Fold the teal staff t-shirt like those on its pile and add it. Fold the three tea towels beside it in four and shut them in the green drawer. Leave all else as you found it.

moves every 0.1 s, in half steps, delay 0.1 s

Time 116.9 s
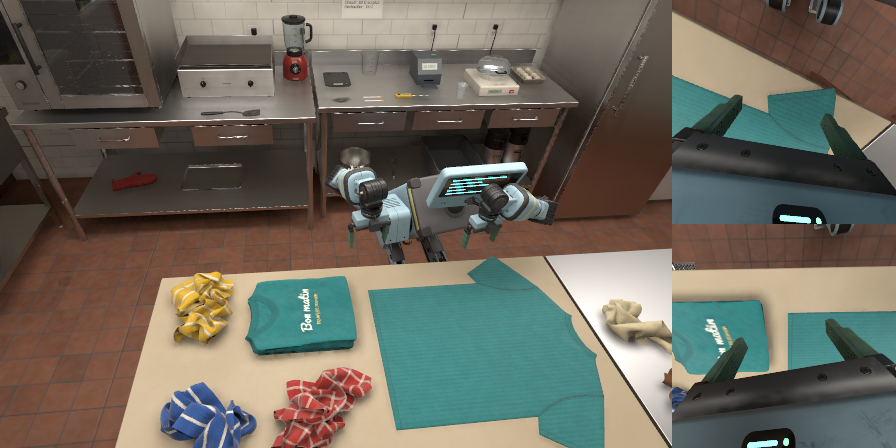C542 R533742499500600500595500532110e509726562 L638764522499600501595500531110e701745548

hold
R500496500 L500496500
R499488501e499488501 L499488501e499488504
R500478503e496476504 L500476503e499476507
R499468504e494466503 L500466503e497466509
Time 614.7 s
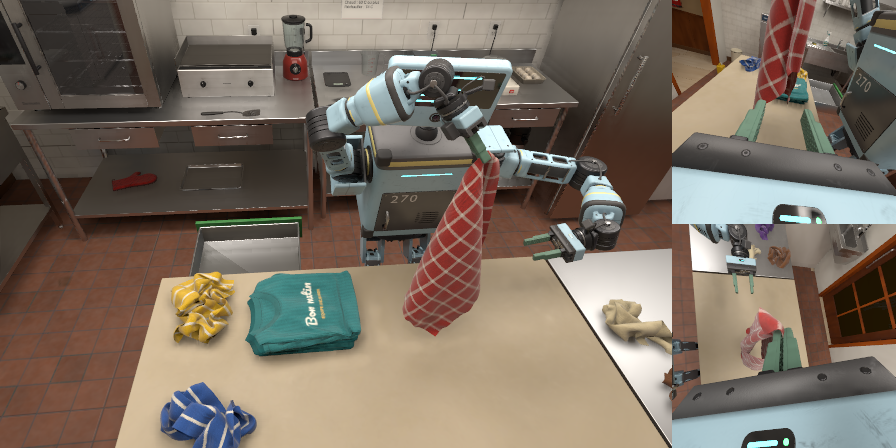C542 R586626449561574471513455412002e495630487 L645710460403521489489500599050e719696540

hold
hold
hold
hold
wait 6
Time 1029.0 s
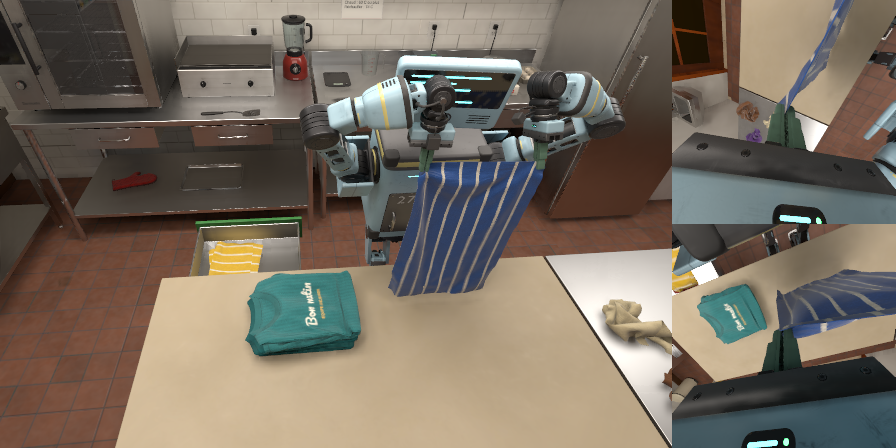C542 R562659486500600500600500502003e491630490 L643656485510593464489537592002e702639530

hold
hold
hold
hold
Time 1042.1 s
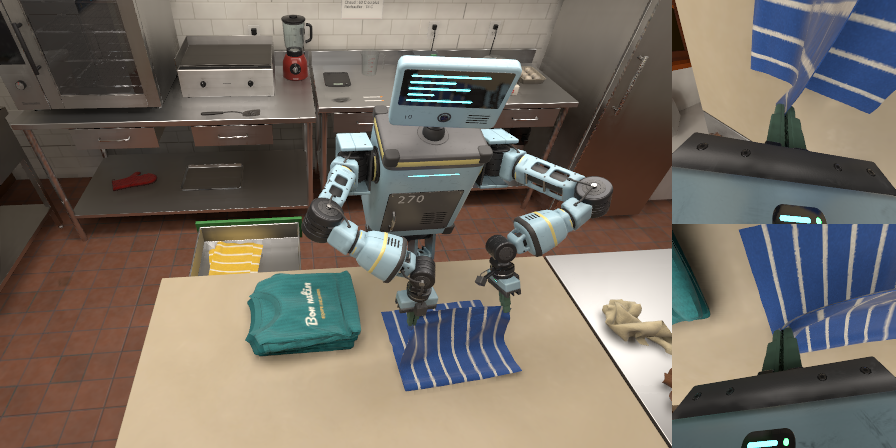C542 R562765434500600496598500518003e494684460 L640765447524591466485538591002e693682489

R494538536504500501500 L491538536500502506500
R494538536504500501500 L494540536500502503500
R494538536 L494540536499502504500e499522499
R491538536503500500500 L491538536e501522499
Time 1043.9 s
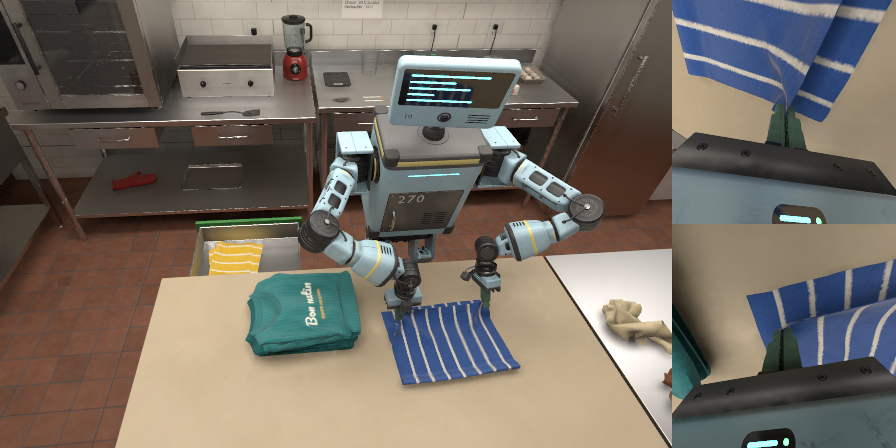C542 R557787454499600500599501517003e491696460 L636787467514592464485538591002e696698490

R497514511 L497516511
R499510507500500500511e501500499 L497512509499500501512
L500506506
R497500500500500500514 L500502506500500500513
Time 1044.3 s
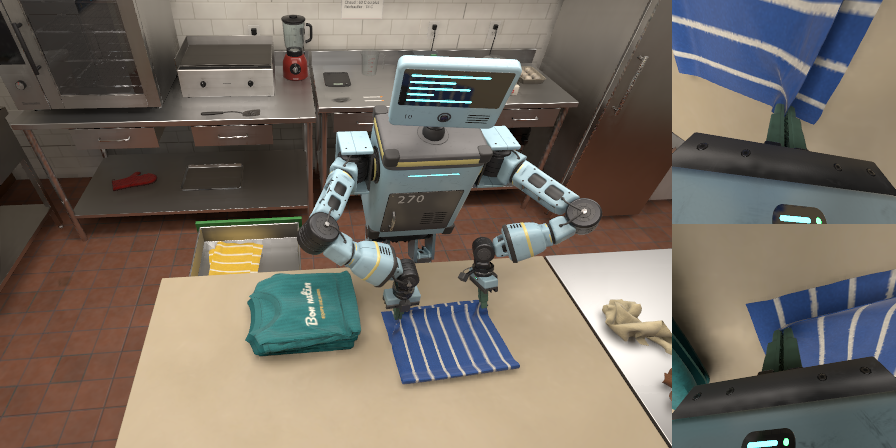C542 R557790457500600500599500517008e491697460 L636791470515592464484539591009e695702490

R496500499 L499498507
R491500497500500500508 L497498509500500500508
R490498499 L499498507
R490498502500500500508 L500498508500500500508
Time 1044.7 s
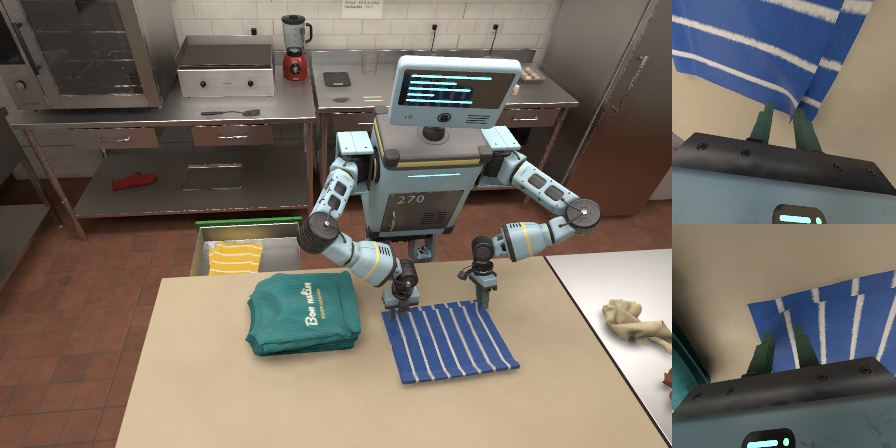C542 R556790457500600500599500517030e490697460 L636791471515592463484539591030e695702490

R490498502 L499496510e497494497
R490496499500500500505 L497496511500500500505
R490490499 L499492510
R490488502 L500488511
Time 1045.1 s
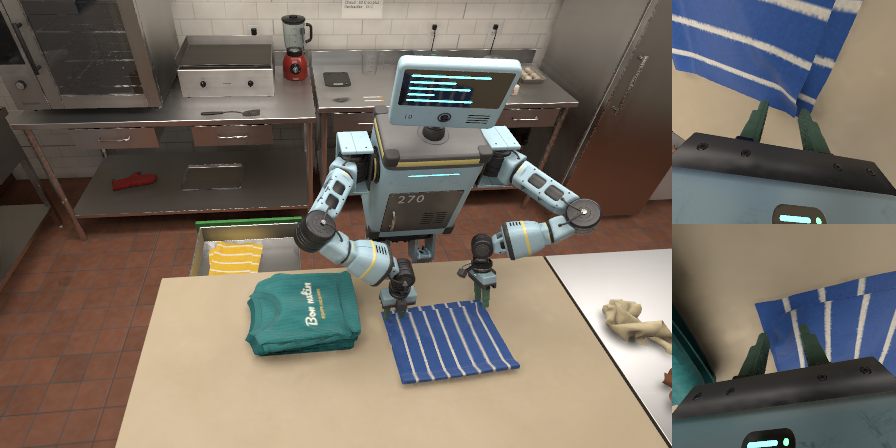C542 R554789457500600500599500517043e488696461 L635790473515592463484539591043e695702490

R493482502 L500480511504500501500
R496476502 L497474511508500500500
R496470502 L499468507510500501500
R497472503 L499470504508500500500
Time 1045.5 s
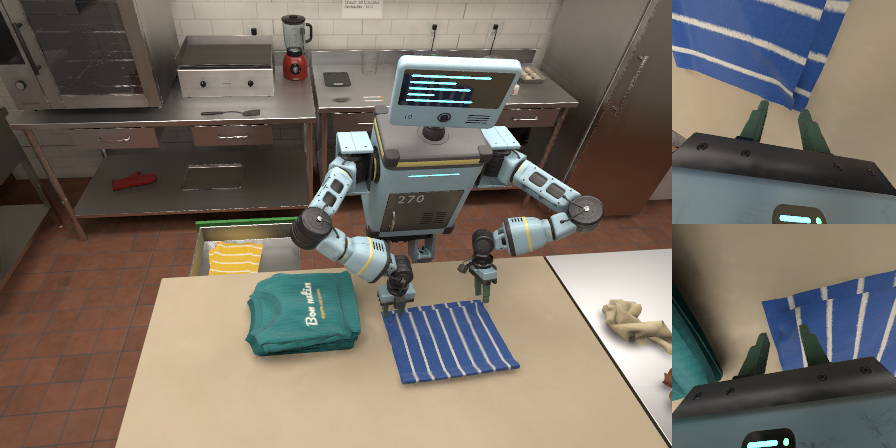C542 R552785457500600500599500517043e486694462 L635786476514593466484536592043e696699490

R500482503 L500482503506500500500
hold
hold
hold
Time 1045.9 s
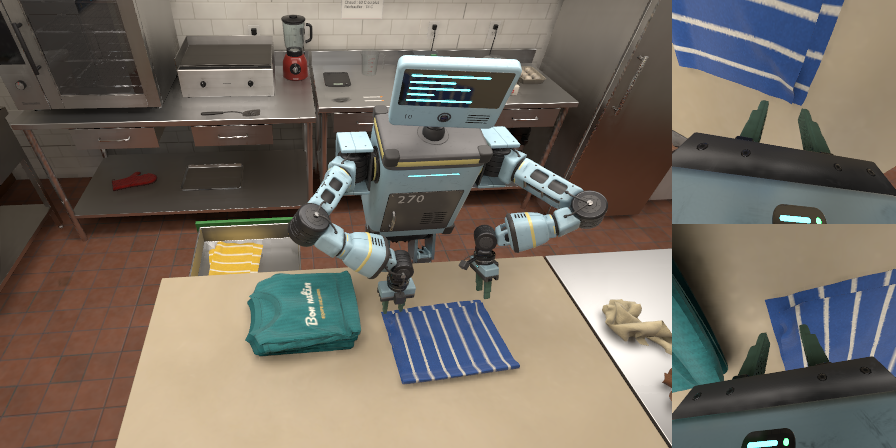C542 R552781457500600500599500517043e484691463 L635781477514594470484532594043e697696491

R501496501 L501494487501506499500
R502494504 L502488474506516497500
R504490507 L502480460508524497500
R507488510 L502478452510530496500e497458497
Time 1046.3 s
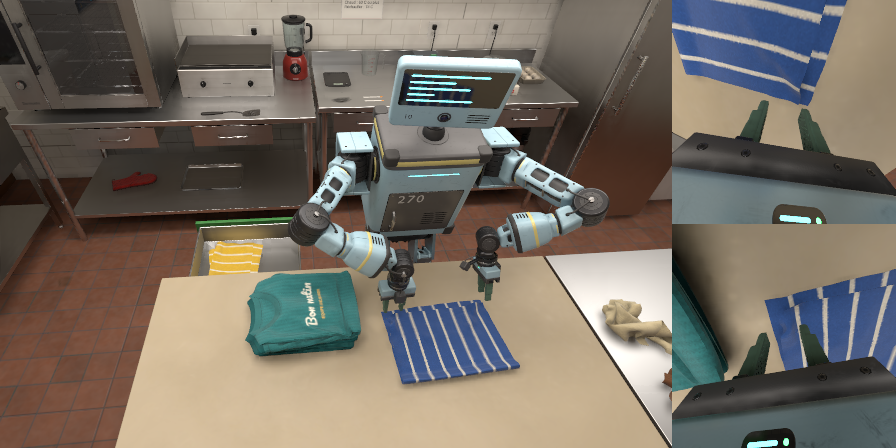C542 R552780458500600500599500517043e484691463 L635780473513595472492529595043e697693491

R512488511e510488496 L500478445510532496500e490456493
R514492511 L497480445511532494500e486466492
R516492510 L493482446511532494500e483474489
R514496511 L492488448510534496500e480480486
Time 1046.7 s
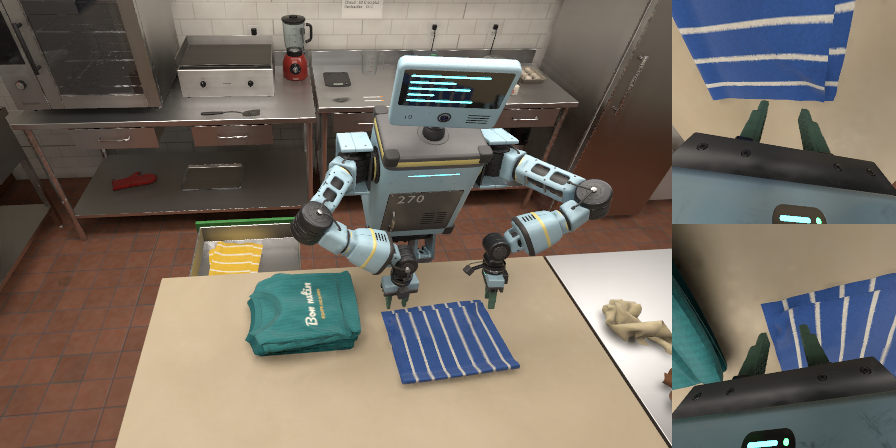C542 R555778460500600499599500517043e486689462 L635775461510597477517521596043e695685490

R516498512 L490494446510534496500
R520498511 L487496444508534497500
R524500512 L483498445507534498500
R526502513 L482500444507534498500
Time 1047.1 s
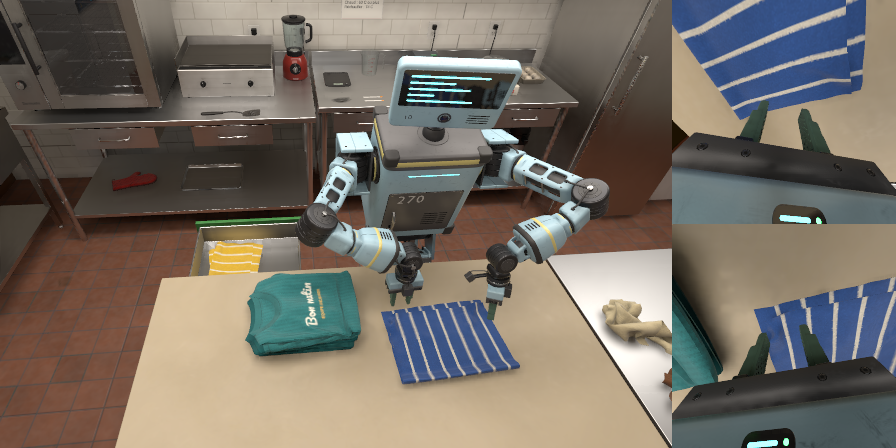C542 R559778463500600500599500517043e490689460 L632774449507598482542514590043e690682487

R527504515 L477500443508534500500
R530504515 L472500443508534500500
R533504515501500499500 L470500444507534498500
R536504517e537504493 L470500444507536498500
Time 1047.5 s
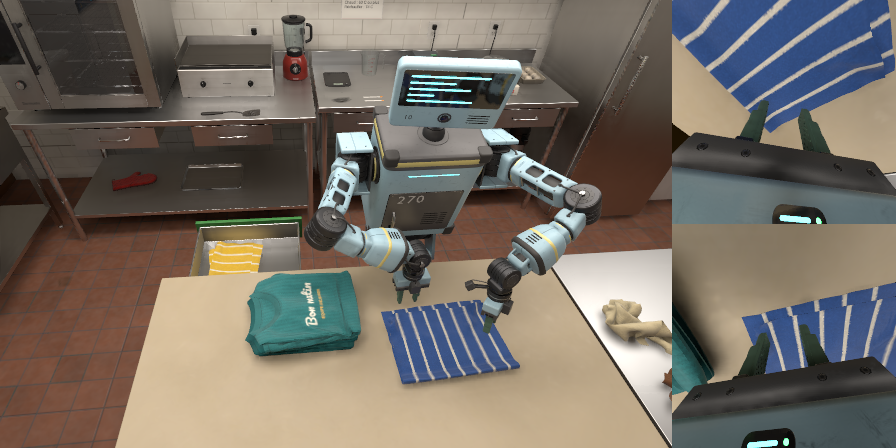C542 R566778466500600500599500517043e496691458 L627774436503599487563508577043e683683482

R537506516e541502492 L468500447507534498500
R539506515 L465500447506534500500
R540508516 L465504453507534498500
R543506516 L463500454506536500500
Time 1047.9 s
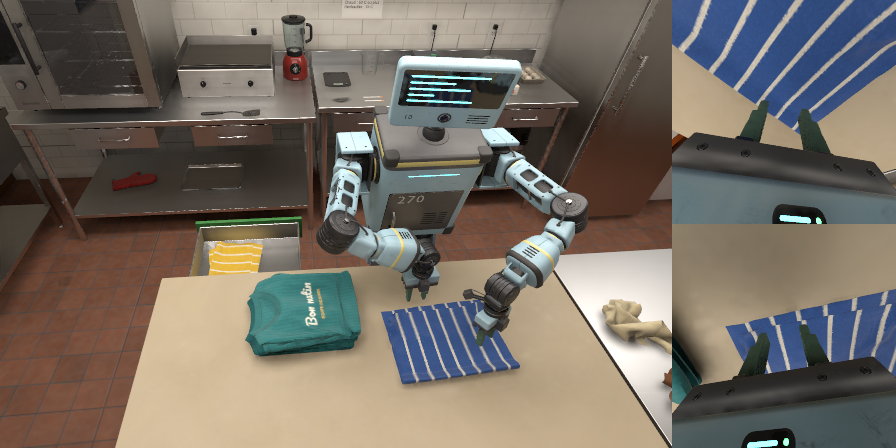C542 R574780469500600500599500517043e505692457 L619774424501600492581504558043e673688476

R546512516 L462510459506536500500
R550516514 L462520461506534500500
R553520514 L457528461506534500500
R553520514e555518503 L458532463504534498500
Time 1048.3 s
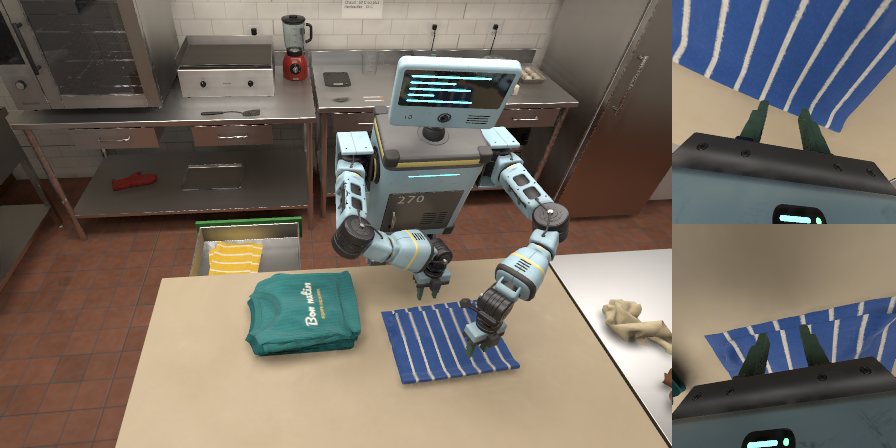C542 R584783472500600500599500517043e515696456 L611777415500600497594502535043e660694472

R543518510e547512503 L465528473504528498500
R531512508 L475518482503518500500
R518508504 L486512492501510499500
hold
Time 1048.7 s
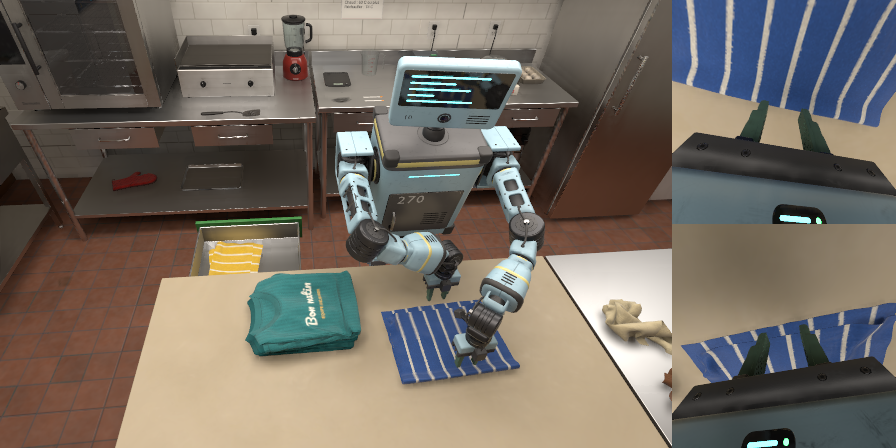C542 R593786474500600500599500517043e526700456 L604782410500600500599500517043e645703471

R500500500
hold
L501504499
L504524498499500501500
L504542498
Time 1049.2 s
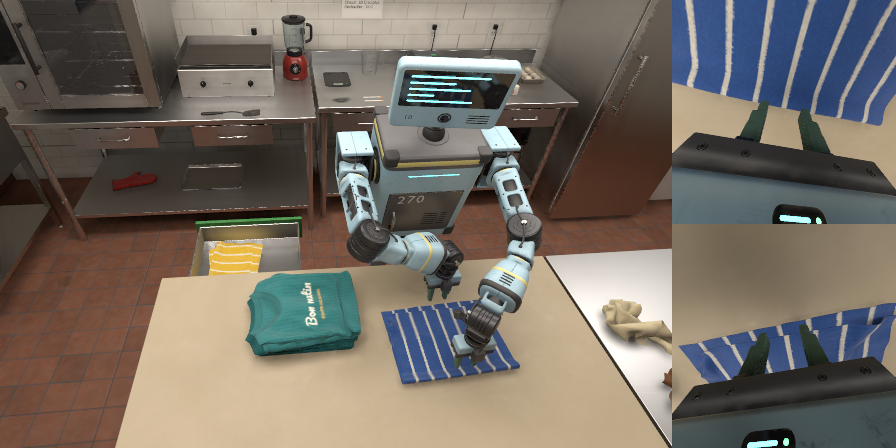C542 R593786474500600500599500517043e526700456 L604783410500600500599500516043e643703471

L504530498
hold
hold
hold
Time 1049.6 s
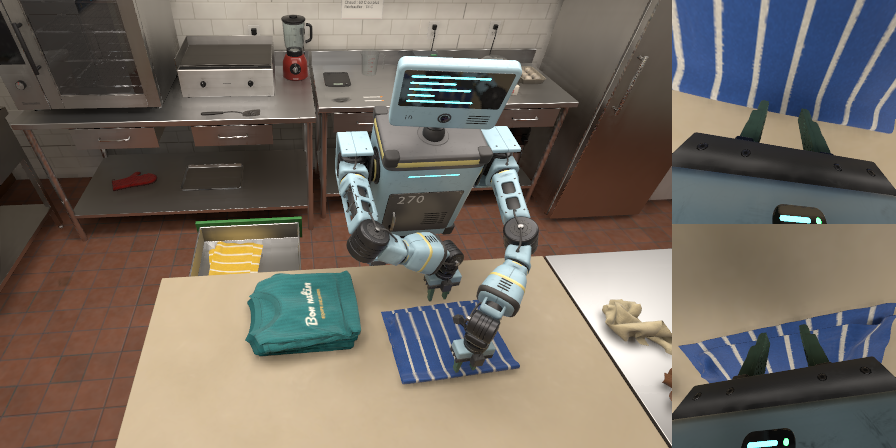C542 R593786474500600500599500517043e526700456 L604788409500600500599500516043e642707472

L501502501
L500506500
L500508500
L500510500
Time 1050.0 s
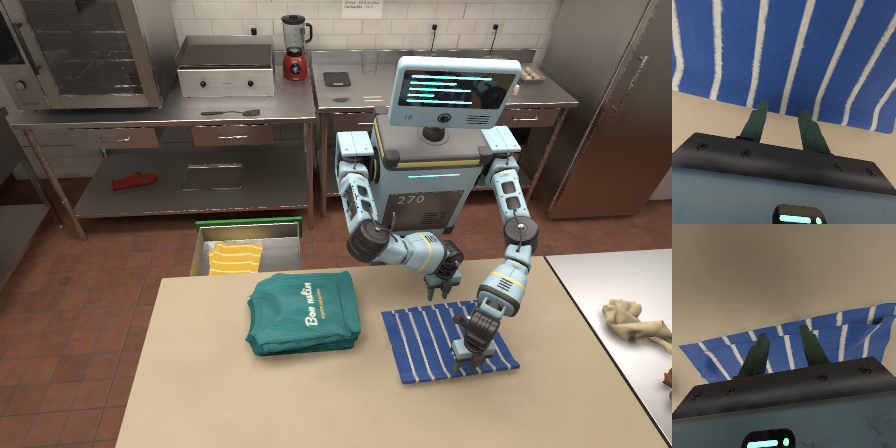C542 R593786474500600500599500517043e526700456 L604789410500600499599500516043e642707472

L500510500
L499512501
L500512500
L500510500
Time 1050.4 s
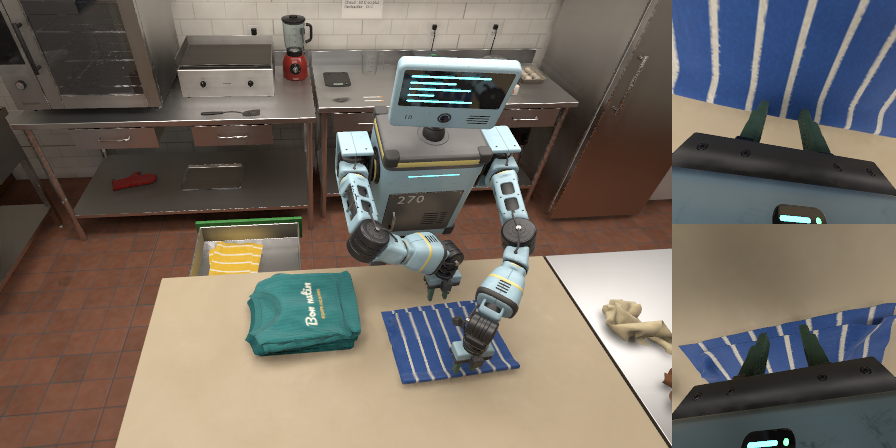C542 R593786474500600500599500517043e526700456 L604791410500600500599500516043e641709472

L500510500
L500512500
L500512500
L500510500
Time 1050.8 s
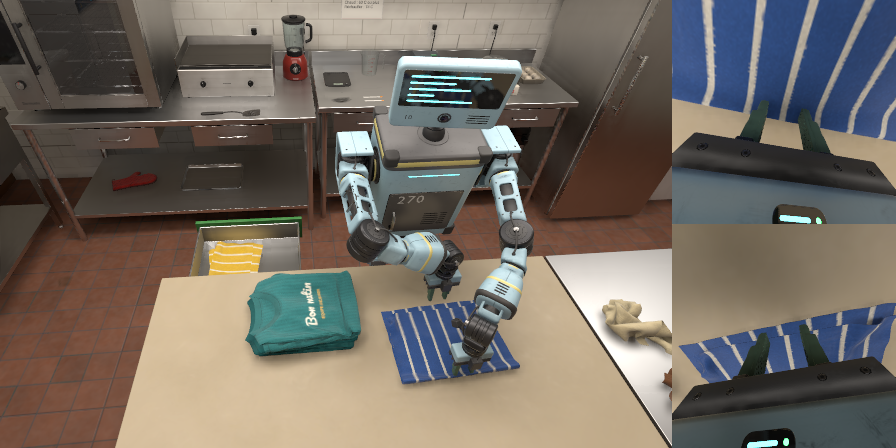C542 R593786474500600500599500517043e526700456 L604794410500600500599500516043e640711472

L500512500
L500510500
L500508500
L500500500
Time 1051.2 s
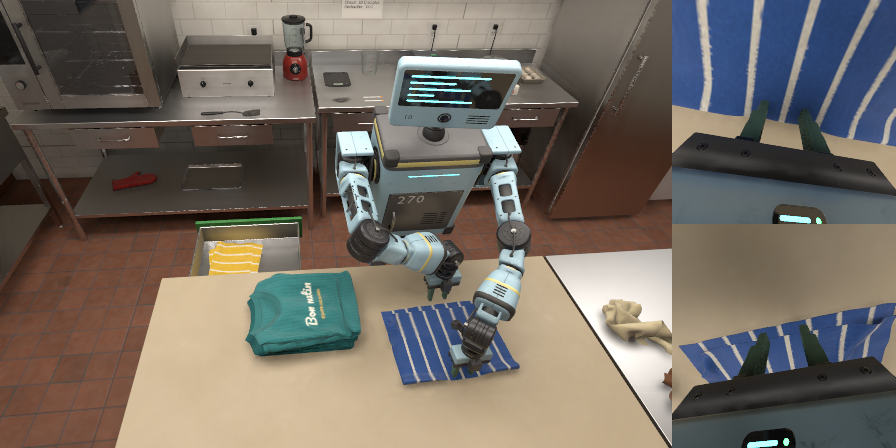C542 R593786474500600500599500517043e526700456 L604796410500600499599500516043e639712473

hold
hold
hold
hold
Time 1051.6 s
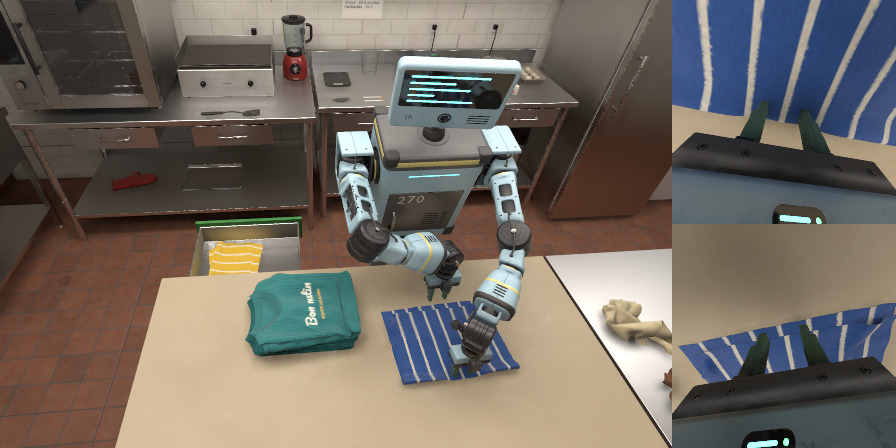C542 R593786474500600500599500517043e526700456 L604796410500600500599500516043e639712473

hold
L500502500
L500504500
L500508500
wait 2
L500510500
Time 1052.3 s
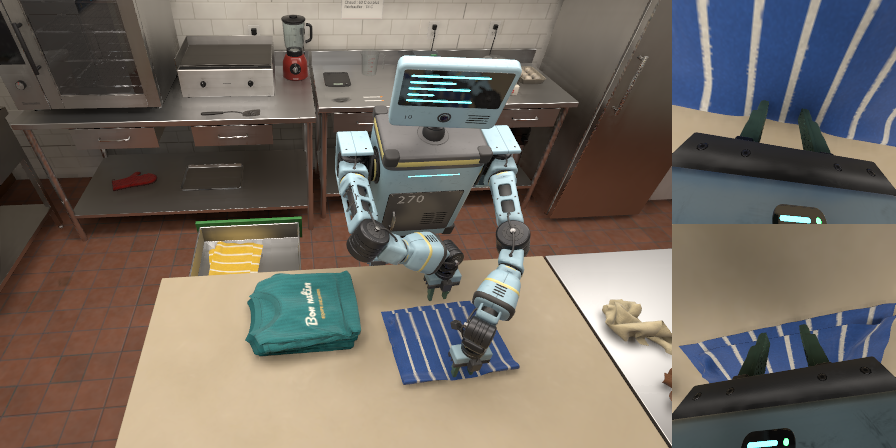C542 R593786474500600500599500517043e526700457 L604796410500600499599500516043e638713473

L500508500
hold
L500508500500500500494
hold
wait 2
